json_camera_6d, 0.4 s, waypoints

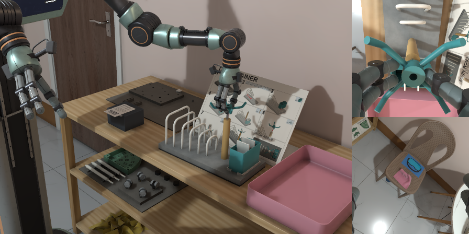R -270 -13 886, 47 88 -7, -10 -3 -100, 126, tips 0 -75 146, 12 74 147, -12 74 147. L 180 -36 1446, -2 90 43, 68 -30 67, 29, tips 0 24 145, 12 -22 147, -12 -23 147. Base. Camera 1606, 1 -90 -43
{"right": {"position": [-0.270, -0.013, 0.886], "rotation": [0.876, -0.478, -0.072, -0.096, -0.027, -0.995], "gripper": 0.126, "thumb": [0.000, -0.075, 0.146], "index": [0.012, 0.074, 0.147], "middle": [-0.012, 0.074, 0.147]}, "left": {"position": [0.180, -0.036, 1.446], "rotation": [-0.730, -0.303, 0.613, 0.683, -0.301, 0.665], "gripper": 0.029, "thumb": [0.000, 0.024, 0.145], "index": [0.012, -0.022, 0.147], "middle": [-0.012, -0.023, 0.147]}, "base": [0.000, 0.000, 0.000]}

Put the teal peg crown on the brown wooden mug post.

{"right": {"position": [-0.270, -0.013, 0.885], "rotation": [0.876, -0.478, -0.071, -0.096, -0.028, -0.995], "gripper": 0.126, "thumb": [0.000, -0.075, 0.146], "index": [0.012, 0.074, 0.147], "middle": [-0.012, 0.074, 0.147]}, "left": {"position": [0.181, -0.031, 1.448], "rotation": [-0.724, -0.306, 0.618, 0.690, -0.298, 0.660], "gripper": 0.014, "thumb": [0.000, 0.017, 0.143], "index": [0.012, -0.015, 0.145], "middle": [-0.012, -0.017, 0.145]}, "base": [0.000, 0.000, 0.000]}
